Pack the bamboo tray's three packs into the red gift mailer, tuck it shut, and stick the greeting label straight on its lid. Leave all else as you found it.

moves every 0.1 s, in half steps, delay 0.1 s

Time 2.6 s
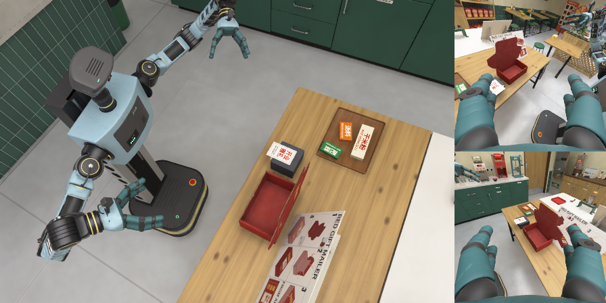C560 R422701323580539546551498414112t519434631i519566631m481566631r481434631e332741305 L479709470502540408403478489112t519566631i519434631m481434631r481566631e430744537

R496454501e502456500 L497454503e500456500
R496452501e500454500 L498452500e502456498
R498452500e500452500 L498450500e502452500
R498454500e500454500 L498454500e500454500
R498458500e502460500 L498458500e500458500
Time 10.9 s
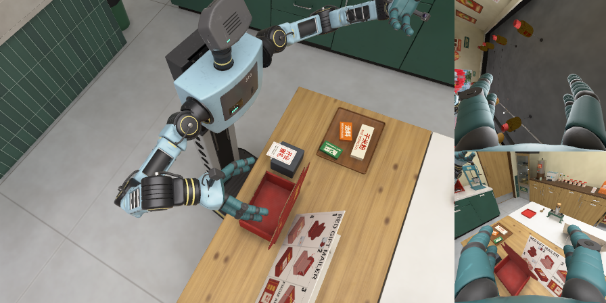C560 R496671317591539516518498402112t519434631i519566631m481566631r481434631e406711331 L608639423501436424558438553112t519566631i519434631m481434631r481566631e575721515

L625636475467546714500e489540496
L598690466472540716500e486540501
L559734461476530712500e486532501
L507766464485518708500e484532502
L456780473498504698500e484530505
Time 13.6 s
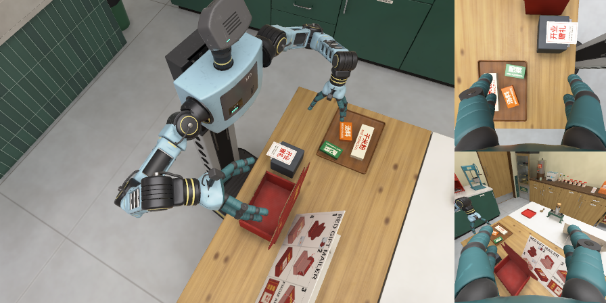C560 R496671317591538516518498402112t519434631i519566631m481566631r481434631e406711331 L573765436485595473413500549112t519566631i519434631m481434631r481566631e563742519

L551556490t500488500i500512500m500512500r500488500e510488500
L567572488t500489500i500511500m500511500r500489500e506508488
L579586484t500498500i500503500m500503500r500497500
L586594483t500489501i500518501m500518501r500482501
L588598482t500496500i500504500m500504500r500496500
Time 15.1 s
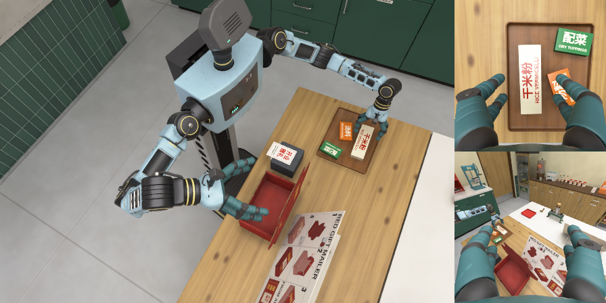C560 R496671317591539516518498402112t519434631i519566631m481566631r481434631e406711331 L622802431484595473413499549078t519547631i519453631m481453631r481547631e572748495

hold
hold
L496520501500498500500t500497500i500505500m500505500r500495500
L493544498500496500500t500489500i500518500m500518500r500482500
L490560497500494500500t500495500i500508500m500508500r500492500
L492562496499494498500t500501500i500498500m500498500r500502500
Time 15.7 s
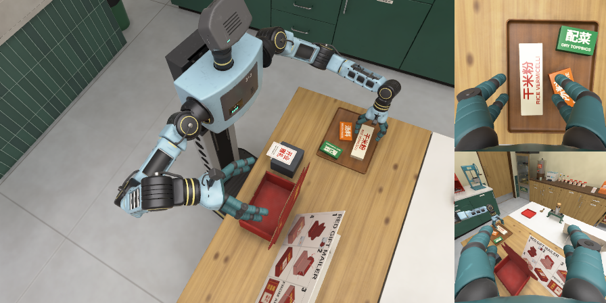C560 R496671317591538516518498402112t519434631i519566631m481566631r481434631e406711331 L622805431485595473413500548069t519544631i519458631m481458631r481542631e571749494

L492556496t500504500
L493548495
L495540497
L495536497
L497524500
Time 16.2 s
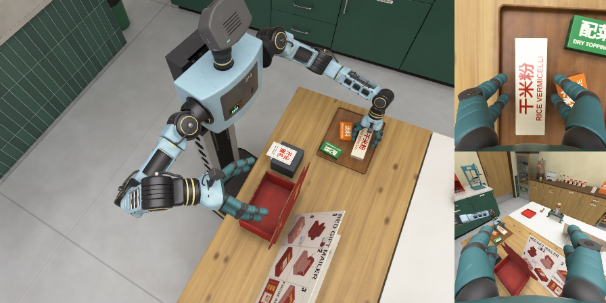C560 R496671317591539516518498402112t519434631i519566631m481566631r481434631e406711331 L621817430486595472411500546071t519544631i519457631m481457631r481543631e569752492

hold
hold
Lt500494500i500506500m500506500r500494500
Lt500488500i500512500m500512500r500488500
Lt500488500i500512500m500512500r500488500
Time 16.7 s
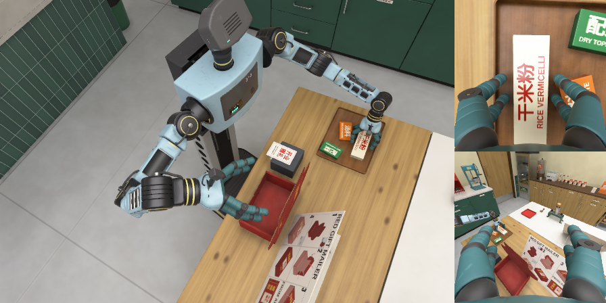C560 R496671317591539516518498402112t519434631i519566631m481566631r481434631e406711331 L620821429486595472411500546070t519543631i519457631m481457631r481543631e569753491

Lt500498500i500505500m500505500r500495500
Lt500490498i500517497m500517497r500483497
Lt500480495i500531491m500532491r500469491
Lt500473492i500539485m500540485r500460485
Li500537486
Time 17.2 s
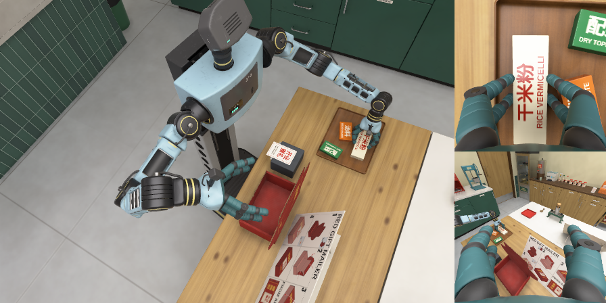C560 R496671317591538516518498402112t519434631i519566631m481566631r481434631e406711331 L621820429486595472411501546041t519529630i519472630m481467631r481533631e569753491

L498500501t500486496i500525491m500534488r500466488
L498486501t500492498i500516495m500524493r500476493
L498470501t500497500i500508499m500516497r500483497
L498452501t500501501i500504500m500511498r500488498
L500442503t500502501i500500501m500508499r500491499
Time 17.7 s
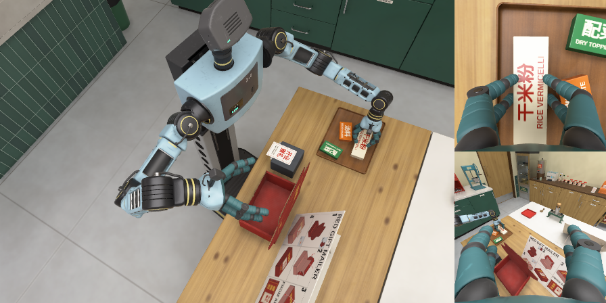C560 R496671317591539516518498402112t519434631i519566631m481566631r481434631e406711331 L620817429486595472411500546036t519527630i519474630m481467631r481534631e569753491

L498446504t500503501i500498500m500505499r500493499
L498456501t500504500i500496500m500504499r500495499
L498474501t500504500i500495500m500503499r500496499
Lt500501501i500497501m500505500r500495500
Lt500499501m500506500r500494500
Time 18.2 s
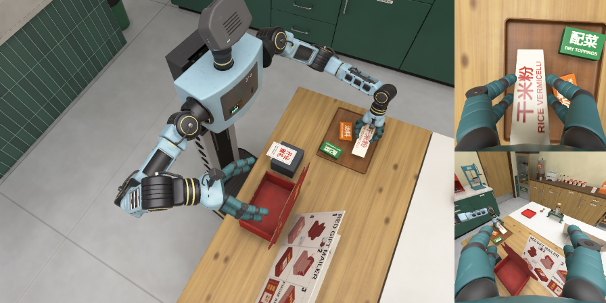C560 R496671317591539516518498402112t519434631i519566631m481566631r481434631e406711331 L620808429486595472411501546044t519531630i519471630m481466631r481535631e570751494

Lm500507500r500493500
Lr500492500
Lm500508499r500491499
L501506504494500502500m500509499r500491499
L502514509485500507500m500510499r500490499
L504526515477500513500m500511499r500489498
L506532518471500515500
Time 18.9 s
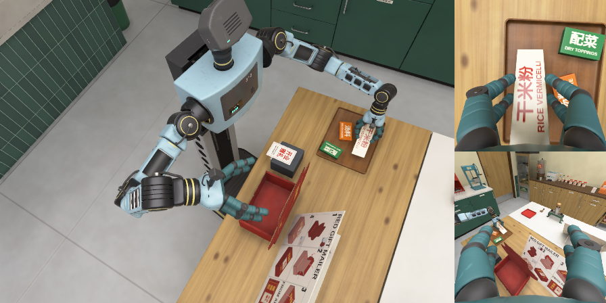C560 R496671317591538516518498402112t519434631i519566631m481566631r481434631e406711331 L621809430485594469411501546044t519530631i519470631m481466632r481534632e570751495

L508534517471500515500m500512498r500488498
L508530517474500513500m500513498r500488498
L504526512482500509500r500487497
L502522509t500503500i500497500m500511498r500489498
L499516506t500512500i500488500m500501499r500499499
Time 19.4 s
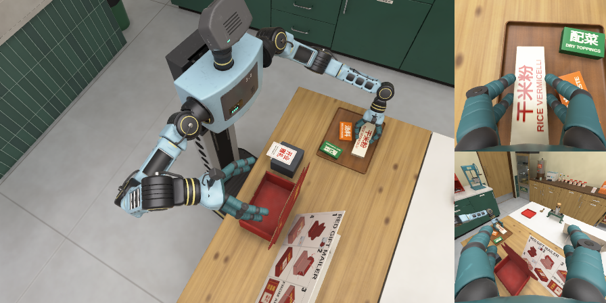C560 R496671317591539516518498402112t519434631i519566631m481566631r481434631e406711331 L622816432475584451411500546044t519530631i519470631m481466632r481533632e569753492

Lm500500499r500501499
L498500501m500499499r500502499
Lm500498499r500503499
Lm500497500r500504500
Lm500495500r500505500
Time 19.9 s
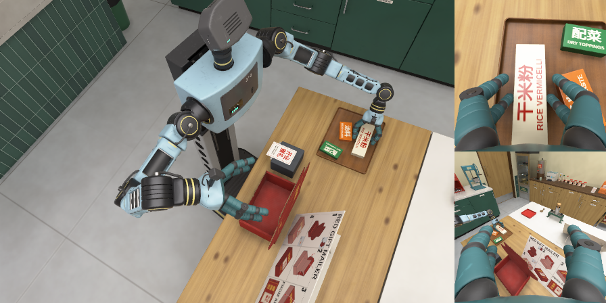C560 R496671317591539516518498402112t519434631i519566631m481566631r481434631e406711331 L622818433474583450411500546066t519541631i519459631m481464631r481536631e569753491

Lr500505501
Lm500496500
hold
Lr500501500
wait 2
L496504495
L493508491
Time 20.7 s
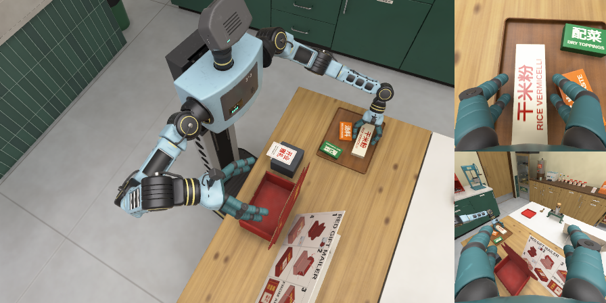C560 R496671317591539516518498402112t519434631i519566631m481566631r481434631e406711331 L622818433474583451411500546067t519542631i519458631m481459631r481542631e569753491

L492510486
L492508486498498501500
hold
hold
L498500501500500500500
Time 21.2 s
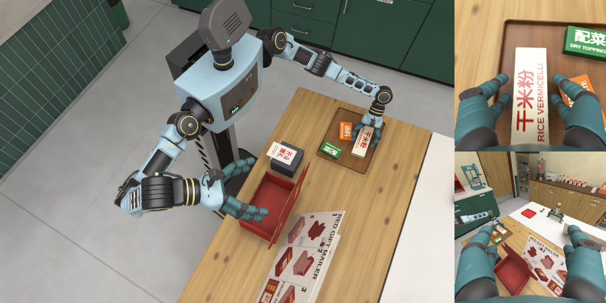C560 R496671317591539516518498402112t519434631i519566631m481566631r481434631e406711331 L621820430474583450411500546067t519542631i519458631m481459631r481542631e568754489

Lt500495500i500506500m500506500r500494500
Lt500489500i500512500m500512500r500488500
Lt500489500i500512500m500512500
Lt500497500i500505500m500506500r500495500
Lt500490498i500516497m500518497r500482497
Lt500482494i500529490m500532490r500468490
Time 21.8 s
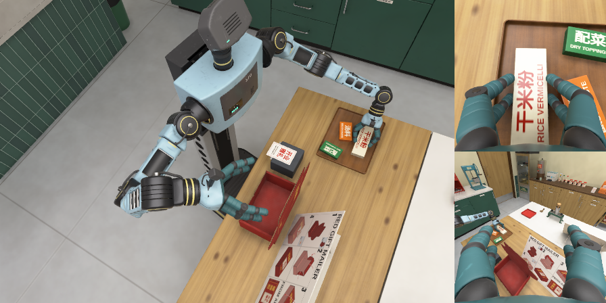C560 R496671317591538516518498402112t519434631i519566631m481566631r481434631e406711331 L621820430474583450411500546047t519532631i519469631m481466631r481535631e569754489

Lt500475491i500537484m500541484r500459484
Lt500505502i500491502m500504500r500495500
Lm500505500r500495500
Lt500516505r500494500
L498498501m500507500r500492500
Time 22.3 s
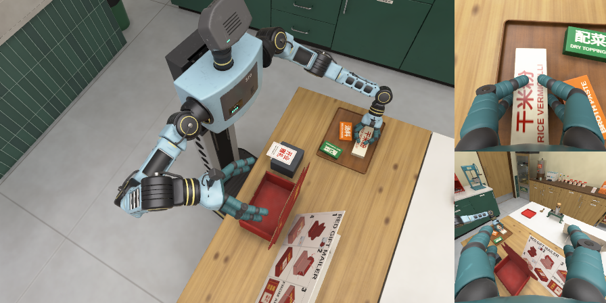C560 R496671317591538516518498402112t519434631i519566631m481566631r481434631e406711331 L621820430474583450411500546023t519523630i519483628m481466631r481534631e568754489

L498486501m500508500r500491500
L498470501m500509499r500490499
L498452501m500511499r500489498
L497442502m500512499r500488498
L497444502m500513498r500488498
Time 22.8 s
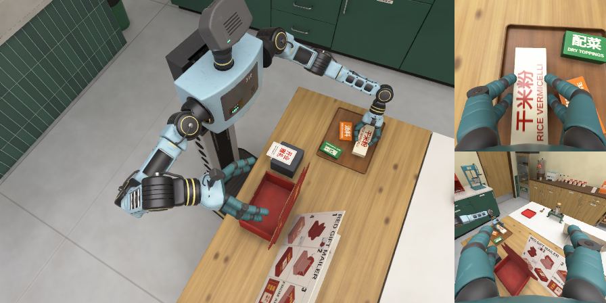C560 R496671317591539516518498402112t519434631i519566631m481566631r481434631e406711331 L621816430474583450411500546041t519529631i519471631m481466632r481534632e568753491

L498456501m500514498r500487498
L498474501r500486497
Lm500515497r500485497
Lm500516497
Lm500517496r500484496
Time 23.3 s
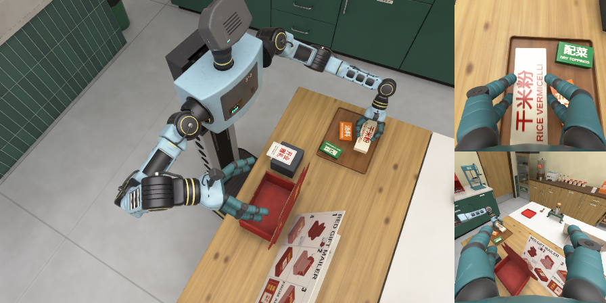C560 R496671317591539516518498402112t519434631i519566631m481566631r481434631e406711331 L621808430474583450411500546042t519529631i519471631m481466632r481533632e569752495

Lm500518496r500483496
L495496504t500501500i500499500
L477490503m500518496
L452482504m500519496r500482496
L419470508i500499500m500519495
L392462509m500520495r500481495
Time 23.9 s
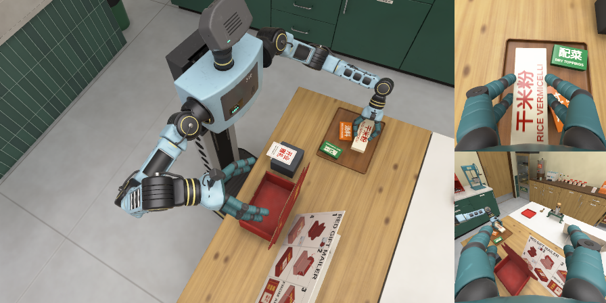C560 R496671317591539516518498402112t519434631i519566631m481566631r481434631e406711331 L616806430475583450411500546043t519530631i519471631m481467632r481533631e567753498

L372454509498502501500r500480495
L363454506m500521495
L359456496r500479495
L358462482m500522494r500478495
L361470459500504503500
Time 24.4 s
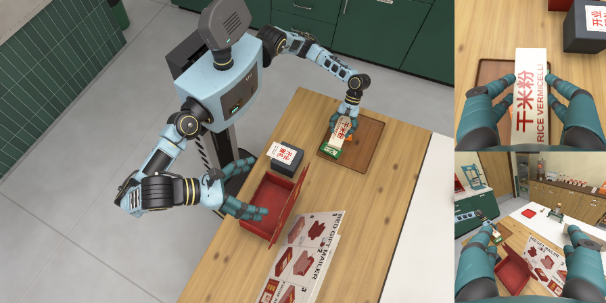C560 R496671317591538516518498402112t519434631i519566631m481566631r481434631e406711331 L588797431475583450411501546044t519530631i519470631m481467631r481534631e556752517

L366478443m500523494r500477494
L370482432r500476494
L372484425m500524494
L374486424r500475493
L373486422498502501500m500525493
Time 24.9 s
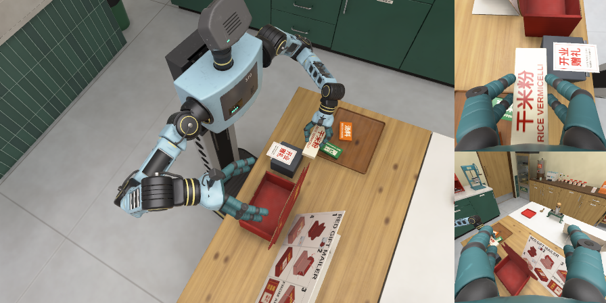C560 R496671317591539516518498402112t519434631i519566631m481566631r481434631e406711331 L559793417474583451412500547044t519530631i519470631m481467631r481533631e551755517

L374486424r500474493
L374484424r500473493
L374484424498502501500m500526493
L374486421r500472492
L379488414m500527492
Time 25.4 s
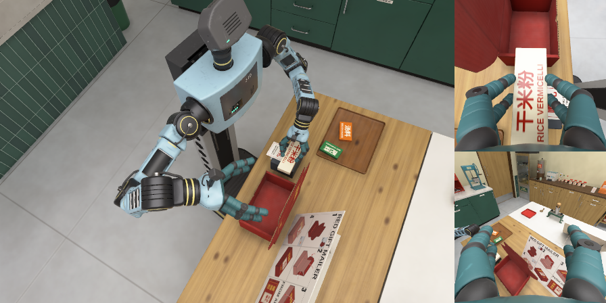C560 R496671317591539516518498402112t519434631i519566631m481566631r481434631e406711331 L532791400473583451412500548044t519530631i519470631m481467631r481533631e546767502

L392492405498502501500r500471492
L415498389m500528492
L438504373r500470491
L459510364m500529491
L471514363499502498500r500469491
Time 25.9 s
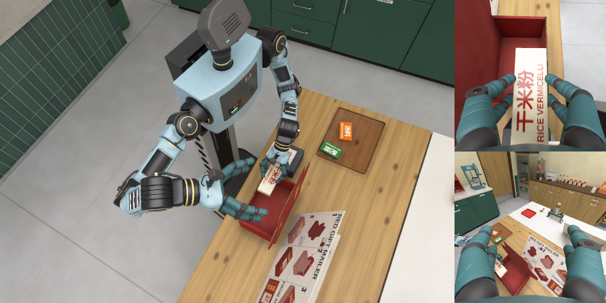C560 R495671317591539516518498402112t519434631i519566631m481566631r481434631e406711331 L513791375472583452413499549044t519530631i519470631m481467631r481533631e538774476

L480524378m500530491
L483536401r500468490
L491556441m500531490
L496574472r500467490
L501586494
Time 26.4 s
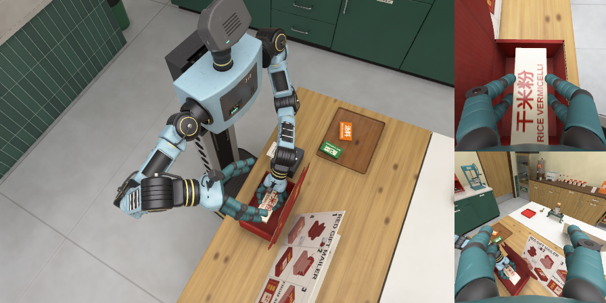C560 R495671317591539516518498402112t519434631i519566631m481566631r481434631e406711331 L509799353472583452413499550044t519530631i519470631m481467631r481533631e533770454

L501588502m500532490r500466489
L501576504
L500560503m500533489r500465489
L500544503
L500532503t500507500i500493500m500528491r500471491
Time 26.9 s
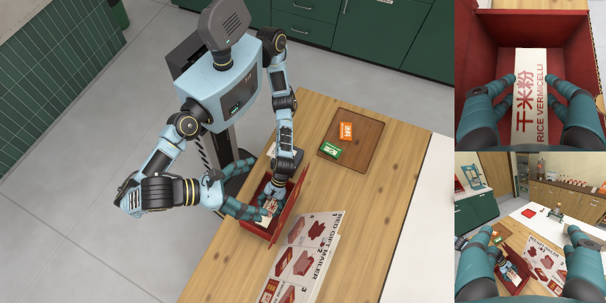C560 R496671317591538516518498402112t519434631i519566631m481566631r481434631e406711331 L509816352472583452413500549044t519530631i519470631m481467631r481533631e531771455

L501520504t500512500i500488500m500522494r500476494
Lm500521494r500477494
Lm500519495r500479495
Lm500518495r500481495
Lm500517496r500482496
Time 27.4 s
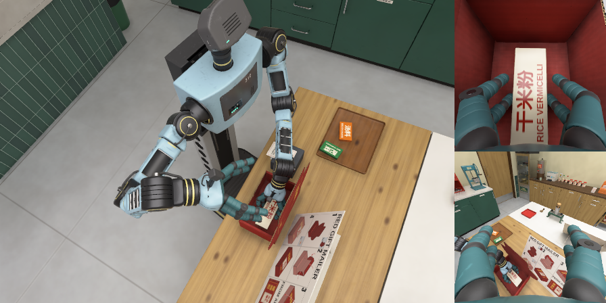C560 R496671317591538516518498402112t519434631i519566631m481566631r481434631e406711331 L509820352472583451413500549067t519542631i519459631m481466631r481533631e530771456

Lm500516497r500484496
Lm500514497r500486497
Lm500513498r500487497
Lm500512498r500489497
Lm500510498r500490498
Lm500509498r500492498
Lm500507499r500493499
Lm500506499r500495499
Lm500504500r500496500
Lm500503500r500497500
Lm500502500r500498500
Lm500501500r500499500
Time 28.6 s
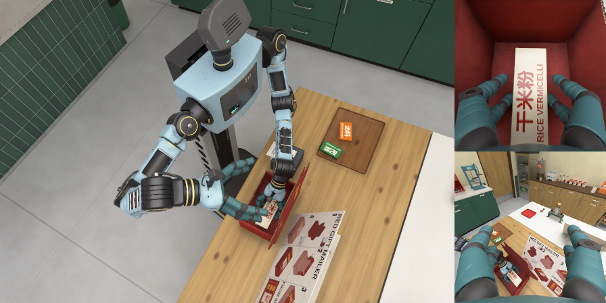C560 R496671317591538516518498402112t519434631i519566631m481566631r481434631e406711331 L509820352473583451413500549067t519542631i519459631m481465631r481534631e530771456

Lm500499500r500501500
Lm500498500r500502500
Lm500497500r500503500
Lm500496500r500504500
Lm500495500r500505500
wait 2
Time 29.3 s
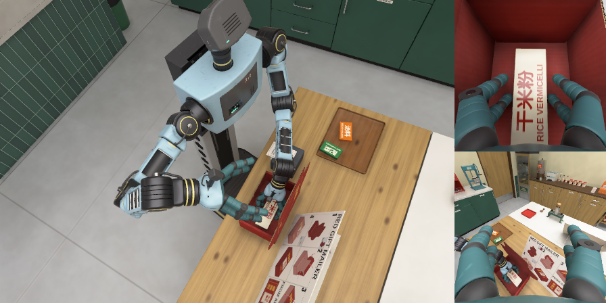C560 R496671317591538516518498402112t519434631i519566631m481566631r481434631e406711331 L509820352473583451413500549067t519542631i519459631m481461631r481539631e530771456

hold
L498476504
L497452505
L497424505498500501500
L498408507
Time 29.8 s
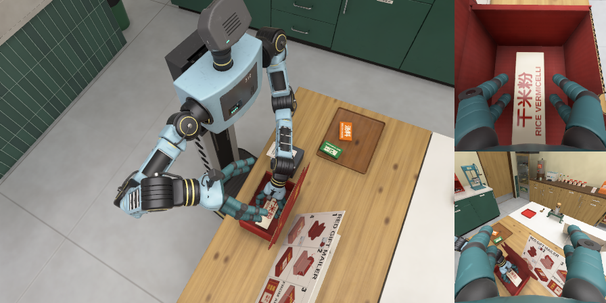C560 R496671317591538516518498402112t519434631i519566631m481566631r481434631e406711331 L509815353473583451413500549067t519542631i519459631m481459631r481541631e530771456

L504394515e519494498
L509392531498498501500t500505500i500494500m500494500r500506500e522498508
L520418568495494504500
L530452603491490505500
L539480630489486506500i500498500
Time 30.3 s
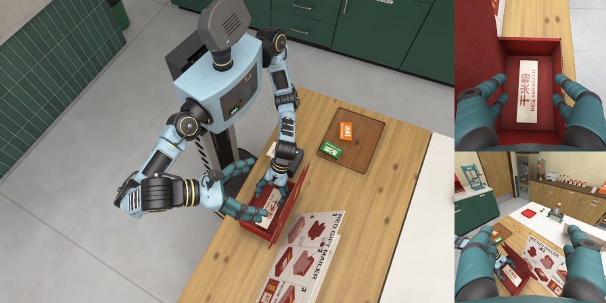C560 R495671317591538516518498402112t519434631i519566631m481566631r481434631e406711331 L511794360473581449412500547076t519546631i519454631m481455631r481545631e534772459

L543492639489486506500
L552498637491486505500
L561502630491486505500
L577506620491488505500
L591508609492490503500
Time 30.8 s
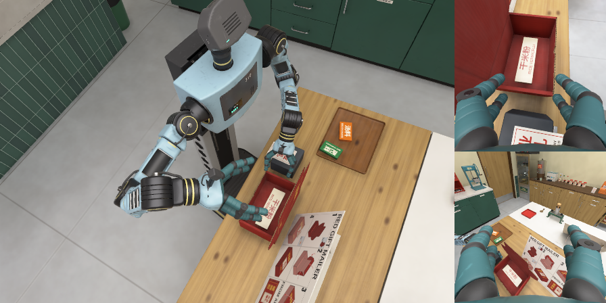C560 R495671317591538516518498402112t519434631i519566631m481566631r481434631e406711331 L522792388476575439407500537077t519547631i519453631m481453631r481547631e537773492

L603508602494490502500
L608510595494490502500
L611510593494490502500
L613512592493492501500
L615512591493492501500
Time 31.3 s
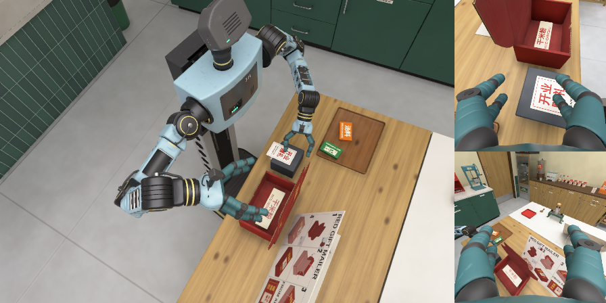C560 R496671317591538516518498402112t519434631i519566631m481566631r481434631e406711331 L544794410478571433405499530077t519547631i519453631m481453631r481547631e544757520

L616514589493492501500
L618516585494492502500
L621518583494492499500
L623518581494492499500
L623520581494492499500
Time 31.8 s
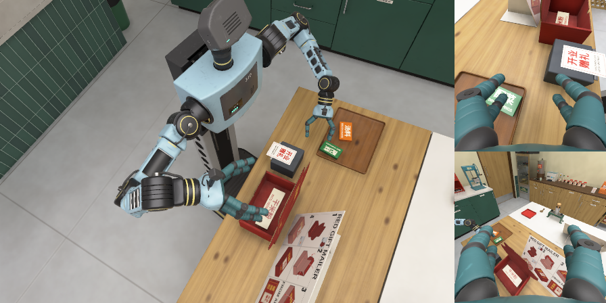C560 R496671317591538516518498402112t519434631i519566631m481566631r481434631e406711331 L570797429481568429403499525077t519547631i519453631m481453631r481547631e548739533

L620522581496492501500
L619520580496492501500
L613520576496492501500
L604518568496494498500
L582514555497494500500
